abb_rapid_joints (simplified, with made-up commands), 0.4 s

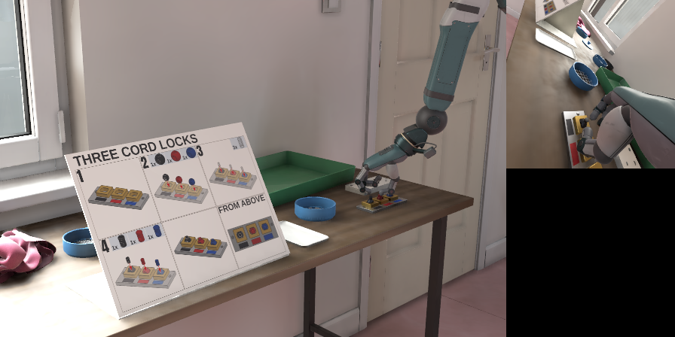R joints -5 43 125 -30 -2, 554 60 32, 9 -1 -100, 99 12 9, 8, tips 18 31 106, 18 64 108, 6 43 74. Torso joints 605. Base. Camera 551 1752 563, 18 -95 -27, -98 -18 0
MoveAbsJ [-5.3,43.3,125.2,-30.4,-1.7], v10, fine, tool0;
g_MoveTo 8.0;
Set_thumb [17.5,30.7,106.3];
Set_index [17.6,64.1,107.6];
Set_middle [6.4,43.2,73.9];
Set_torso [604.8];
Set_base [0.0,0.0,0.0];

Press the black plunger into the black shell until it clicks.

MoveAbsJ [-5.4,43.3,126.3,-32.5,-3.0], v30, fine, tool0;
g_MoveTo 8.4;
Set_thumb [17.5,30.6,106.3];
Set_index [17.2,64.1,107.5];
Set_middle [6.4,43.3,74.1];
